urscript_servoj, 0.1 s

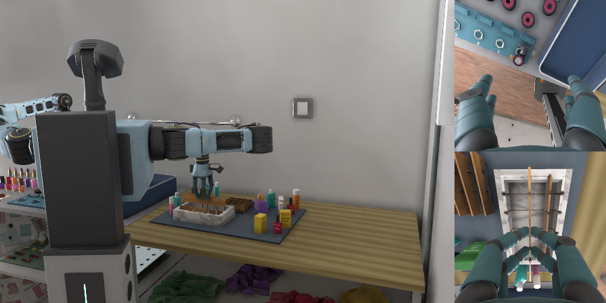R joints 84 78 -94 126 83 -83 -107, 376 -293 98, 0 0 -100, -91 42 0, 0, tips 19 -7 130, 19 6 131, -19 6 130, -19 -7 130. L joints 110 53 -99 89 -78 98 -54, 508 285 254, 0 0 -100, 0 -100 0, 112, tips 19 66 131, 19 -66 131, -19 -66 131, -19 66 131. Torso joints 661. Base. Camera -1180 -402 599, 98 1 -20, 0 -100 -2
servoj([1.4735, 1.3649, -1.6379, 2.2034, 1.4550, -1.4556, -1.8611]) # right
rq_move(255) # right
set_thumb([0.019, -0.007, 0.130]) # right
set_index([0.019, 0.006, 0.131]) # right
set_middle([-0.019, 0.006, 0.130]) # right
set_ring([-0.019, -0.007, 0.130]) # right
servoj([1.9204, 0.9311, -1.7195, 1.5581, -1.3647, 1.7061, -0.9454]) # left
rq_move(0) # left
set_thumb([0.019, 0.066, 0.131]) # left
set_index([0.019, -0.066, 0.131]) # left
set_middle([-0.019, -0.066, 0.131]) # left
set_ring([-0.019, 0.066, 0.131]) # left
set_torso([0.661])
set_base([0.000, 0.000, 0.0000])

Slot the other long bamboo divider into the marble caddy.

servoj([1.4636, 1.3745, -1.6439, 2.2093, 1.4405, -1.4369, -1.8629]) # right
set_thumb([0.019, 0.004, 0.125]) # right
set_index([0.019, -0.011, 0.122]) # right
set_middle([-0.019, -0.011, 0.121]) # right
set_ring([-0.019, 0.010, 0.121]) # right
